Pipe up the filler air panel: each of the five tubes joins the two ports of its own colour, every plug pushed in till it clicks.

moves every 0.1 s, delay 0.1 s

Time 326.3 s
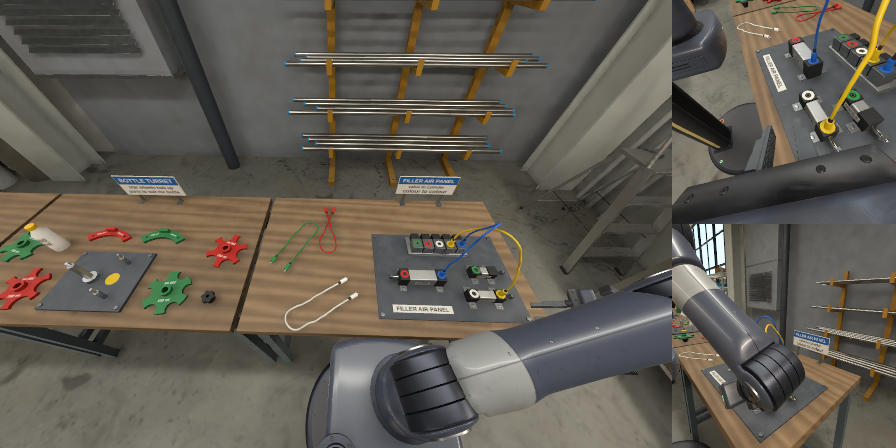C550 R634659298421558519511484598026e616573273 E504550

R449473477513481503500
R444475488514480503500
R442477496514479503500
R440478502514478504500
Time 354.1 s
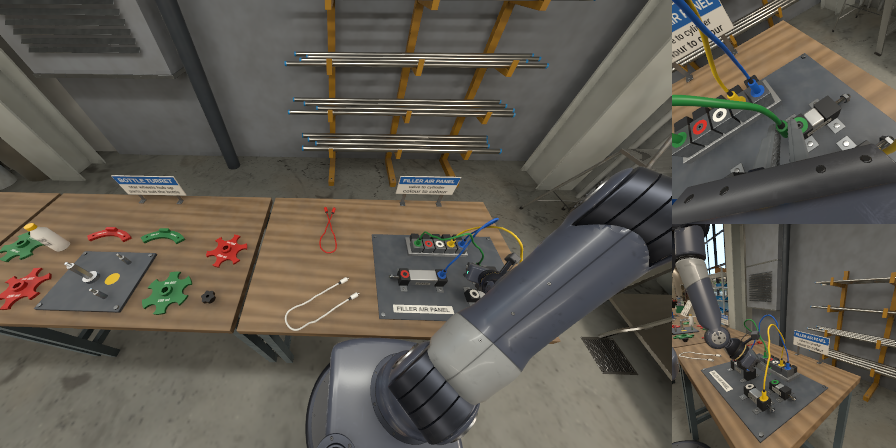C550 R622672346529564572593500463013e591552294 E504550

R510508504
R505507502
R502506500
R500506500
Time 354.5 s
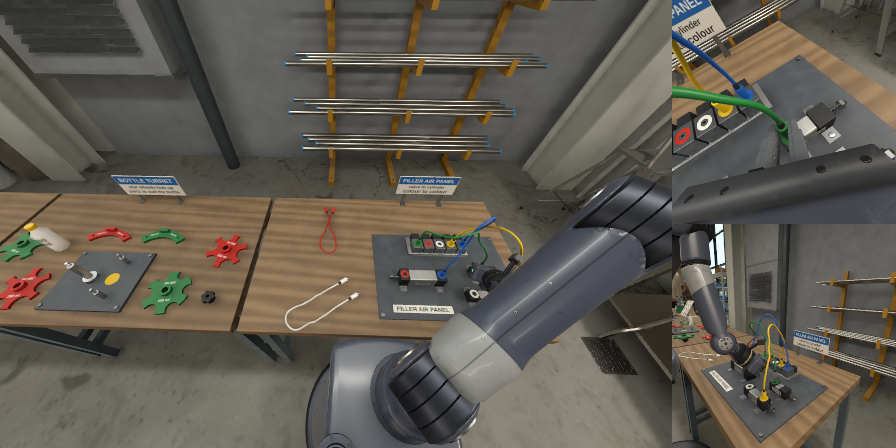C550 R626675348529564572593500463013e594556295 E504550

R499508500
R499510500
R499513499
R499515500
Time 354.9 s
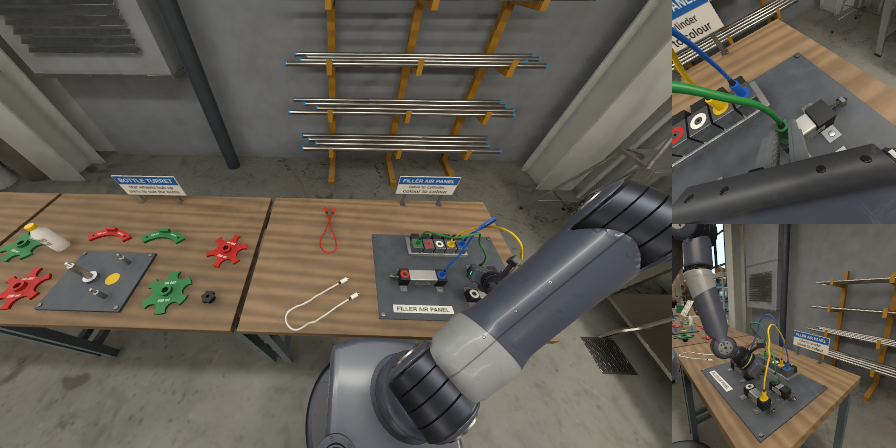C550 R626678348529562572593500463013e597559297 E504550

R499517500
R499515500
R499514500
R499510500
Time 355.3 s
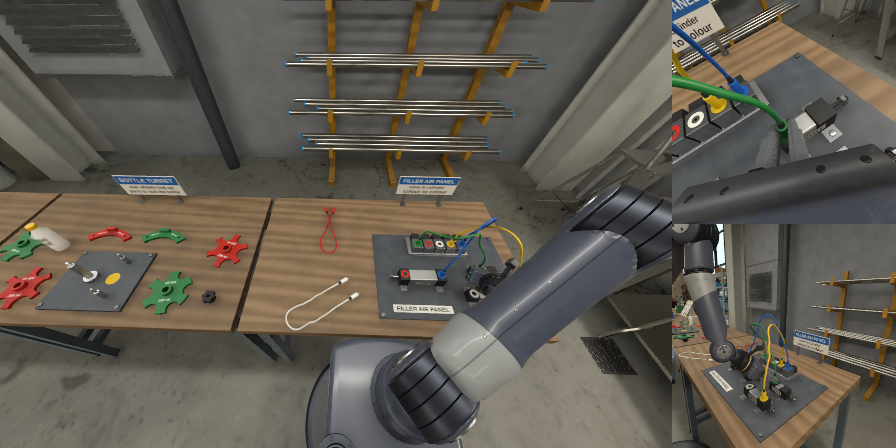C550 R626679349530561574593500463013e598560298 E504550

R499505500
R499502500
R499500500
hold
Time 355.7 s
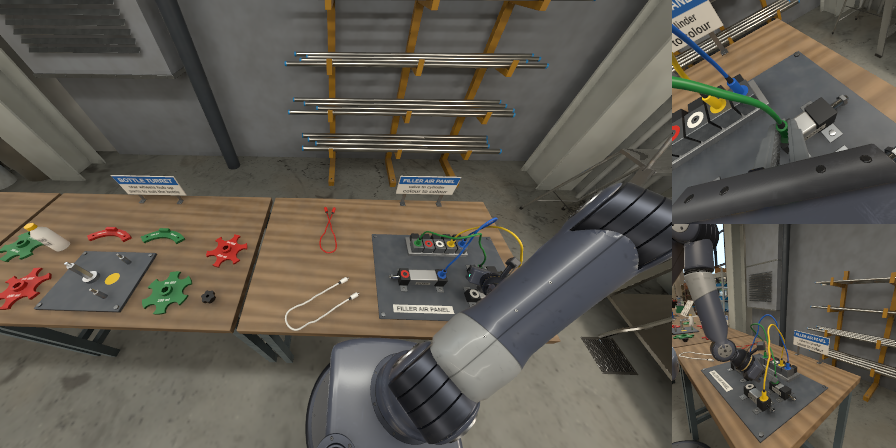C550 R626678348529563572593500463013e597559297 E504550

hold
R499500500499500500513
hold
hold
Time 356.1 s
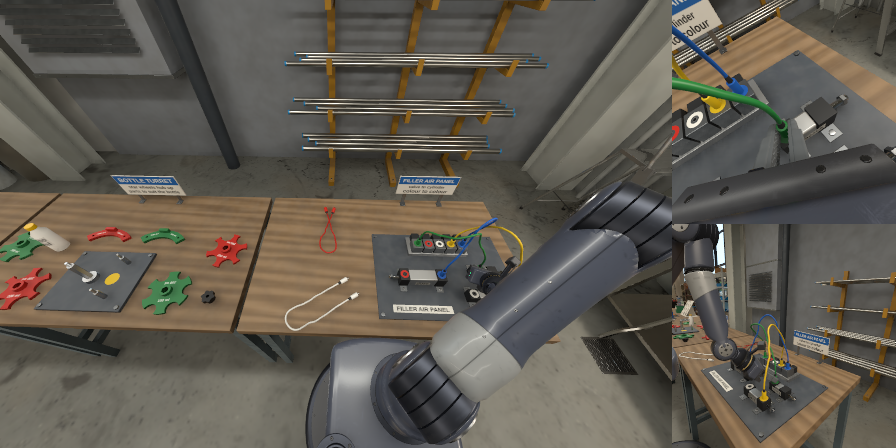C550 R626679348529564572593500463019e596559297 E504550

hold
R499496497
R497492493
R493487487501499501500
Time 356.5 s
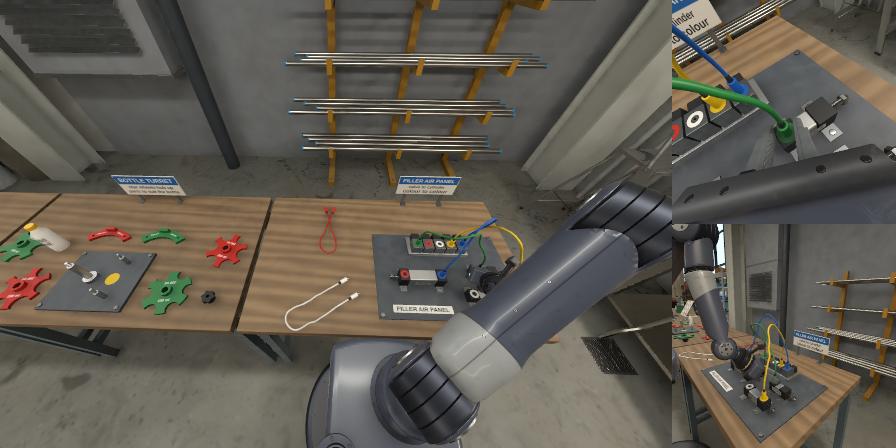C550 R625678347529564571593500463026e595557296 E504550

R488481481501497502500
R482479476500494503500
R475480474500489505500
R469483474500485507500
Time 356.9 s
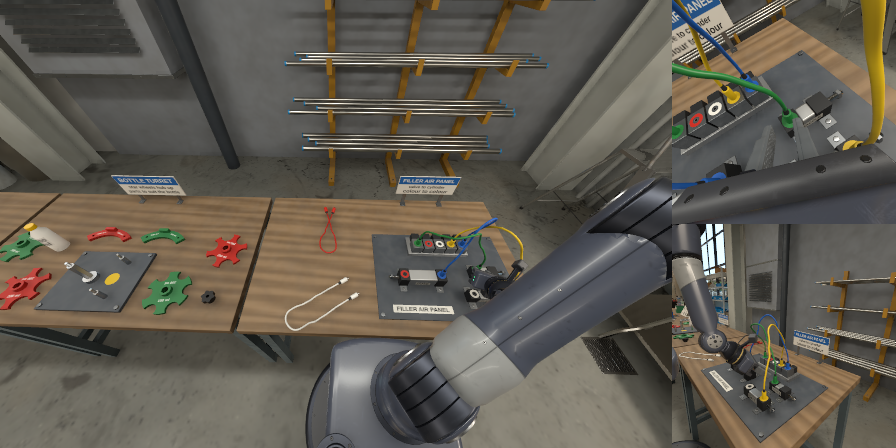C550 R619670339522564573595503469026e592548285 E504550

R466485474499483507500
R462487476497481507500
R459488478495479506500
R458489481494478504500
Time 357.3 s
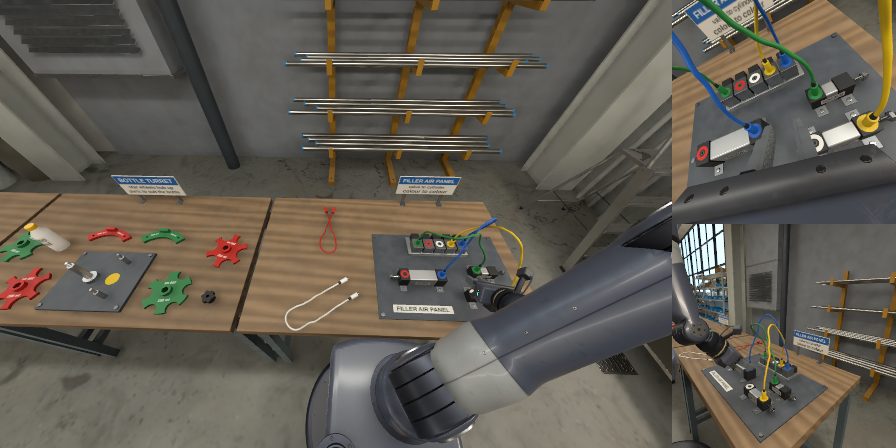C550 R604663328495568574599512495026e586541276 E504550

R456490484492477502500
R455491488490476500500
R453491490489474498500
R450491493488472496500
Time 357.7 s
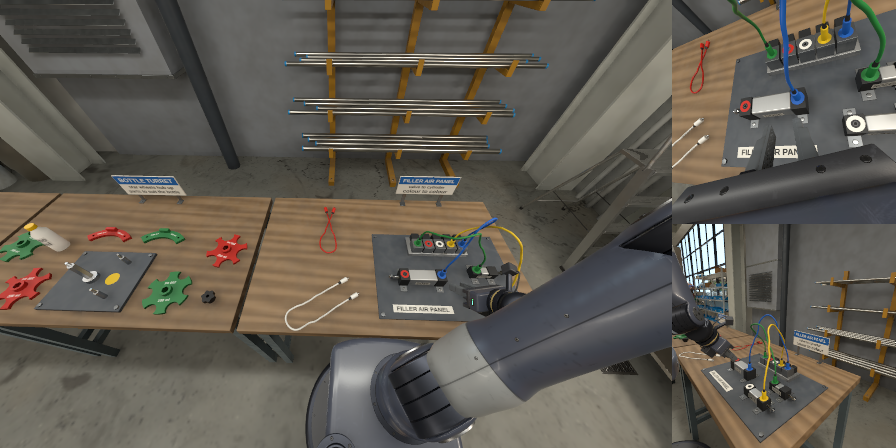C550 R584659321471576558595515527026e574534274 E504550

R448491495486470493500
R447492498486468489500
R450493500487469487500
R453494502488470485500
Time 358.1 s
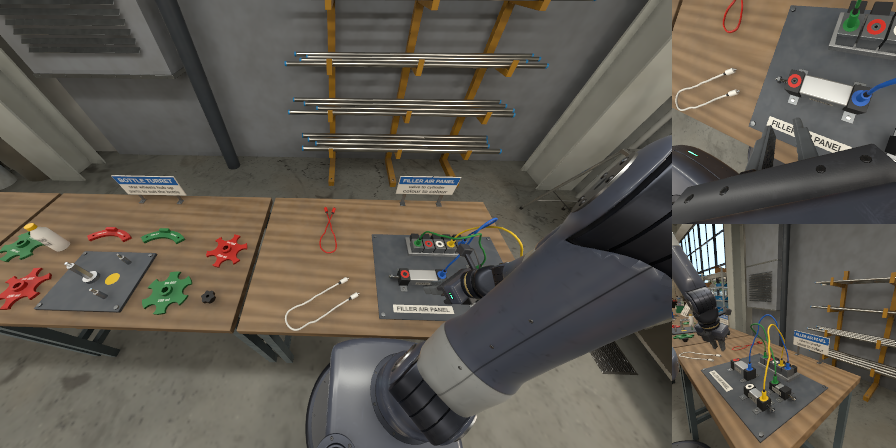C550 R562656319464590525576513564026e554529275 E504550

R455495504489470483500
R456495507490470482500
R457496509492470481500
R458498511495470480500
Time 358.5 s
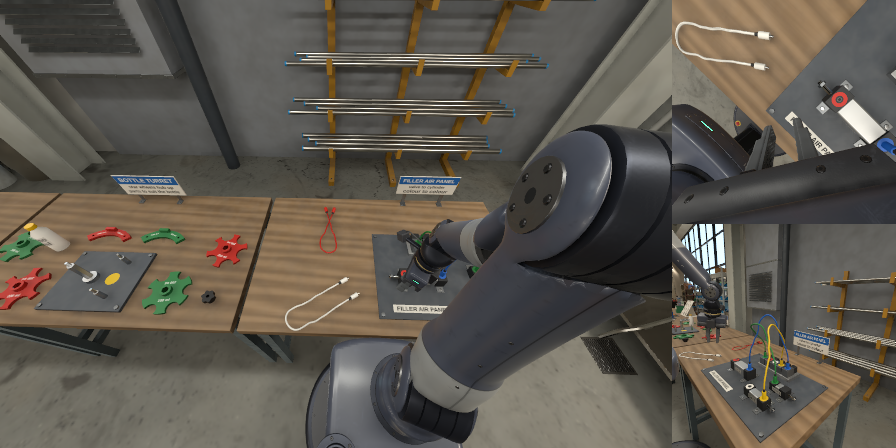C550 R542653321486599497543509590026e541527275 E504550

R458500513497470479500
R460504515499471479500
R460508518501471479500
R461513521504470480500
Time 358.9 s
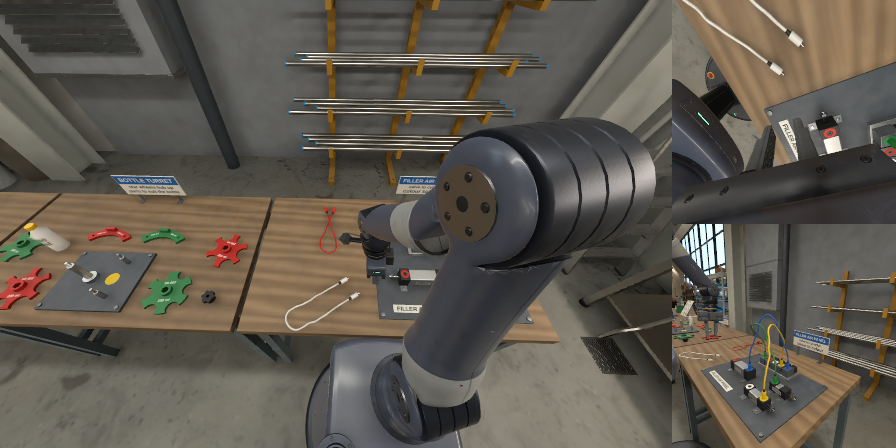C550 R524654328521598495502505600026e527531284 E504550

R463519523506470481500
R468526522508471483500
R476531519509474485500
R486529514507481490500
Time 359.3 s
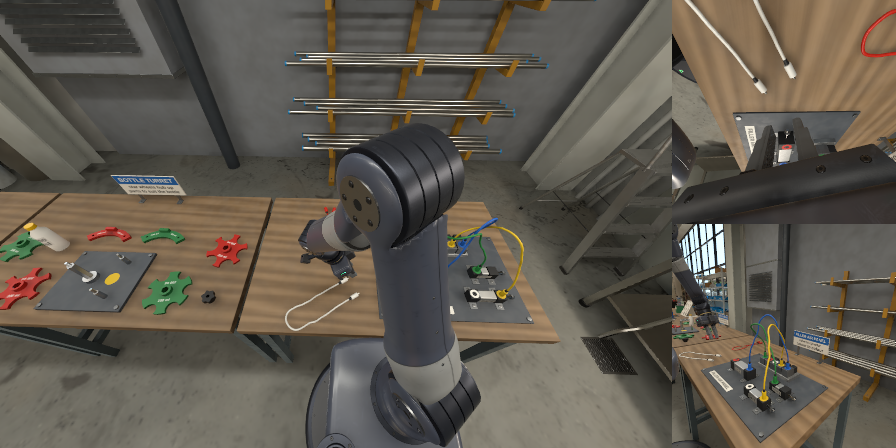C550 R509663337546587519459501591026e506541295 E504550

R494524507504489495500
R499515502
R501505500501499500500
hold
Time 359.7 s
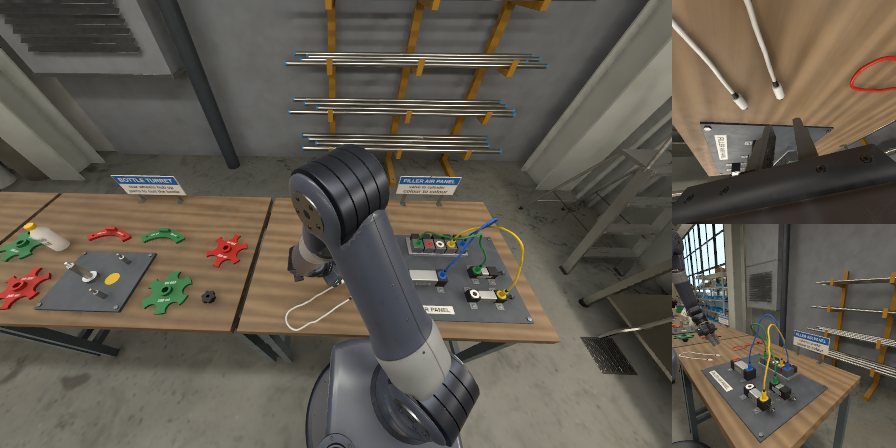C550 R506672340548582531447500585026e500547299 E504550

hold
R501500499
R501503500499500500506
R501509500
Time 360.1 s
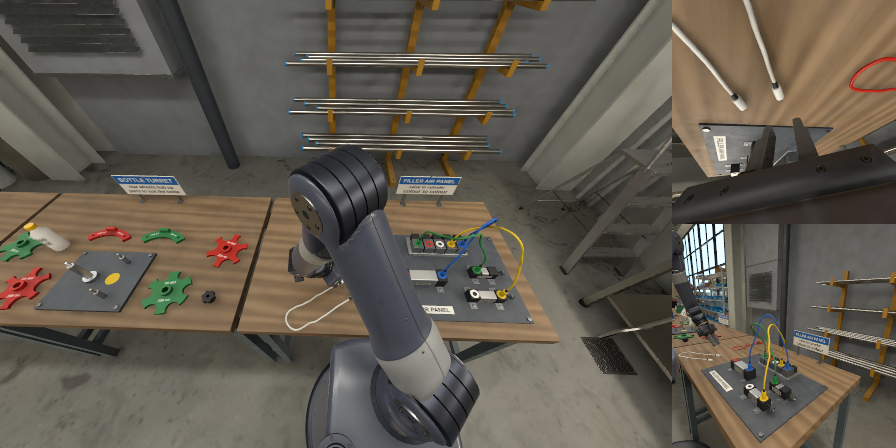C550 R506673340548582531447500585026e499547299 E504550

R501516500500501500500
R502521500500502500500
R502523501500502500500
R501523501
